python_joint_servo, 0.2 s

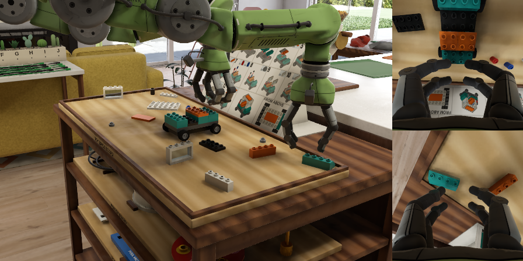R joints 12 53 15 24 144 111 3, 680 -322 62, 0 0 -100, -64 77 0, 45, tips 19 -31 149, 18 30 149, -18 30 149, -18 -30 149. L joints -24 40 21 43 132 131 68, 613 -38 89, 0 0 -100, -2 100 0, 21, tips 18 19 130, 18 -19 130, -18 -19 131, -18 19 131. Torso joints 754. Base. Camera -14 -950 404, 50 80 -34, 85 -53 1
right.servo_j([0.204, 0.922, 0.253, 0.414, 2.515, 1.931, 0.044])
right.gripper.move(0.045)
right.move_thumb(0.019, -0.031, 0.149)
right.move_index(0.018, 0.030, 0.149)
right.move_middle(-0.018, 0.030, 0.149)
right.move_ring(-0.018, -0.030, 0.149)
left.servo_j([-0.416, 0.702, 0.366, 0.751, 2.311, 2.284, 1.180])
left.gripper.move(0.021)
left.move_thumb(0.018, 0.019, 0.130)
left.move_index(0.018, -0.019, 0.130)
left.move_middle(-0.018, -0.019, 0.131)
left.move_ring(-0.018, 0.019, 0.131)
torso.move(0.754)
base.move(0.000, 0.000, 0.000)

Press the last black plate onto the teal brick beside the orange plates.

right.gripper.move(0.118)
right.move_thumb(0.019, -0.072, 0.148)
right.move_index(0.018, 0.073, 0.148)
right.move_middle(-0.018, 0.072, 0.148)
right.move_ring(-0.018, -0.072, 0.148)
left.gripper.move(0.022)
left.move_thumb(0.018, 0.018, 0.130)
left.move_index(0.018, -0.019, 0.131)
